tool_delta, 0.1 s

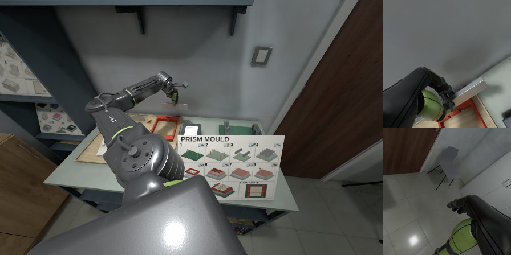R 438 219 -303, 0 100 0, 91 0 42, 96, tips 15 -12 123, 21 106 124, 4 106 125, -13 107 122, -28 104 102. L -108 447 704, 0 100 1, -10 1 -99, 5, tips 15 -35 124, 24 -55 125, 6 -55 126, -10 -43 56, -22 -42 50. Base. Head 66 43. Camera 1430, 0 68 73, 100 0 0

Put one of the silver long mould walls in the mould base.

R500500500500500500500t500500500 L555494493500500500495t502480493i498510496m500509495r500501500l500500500 B500500500
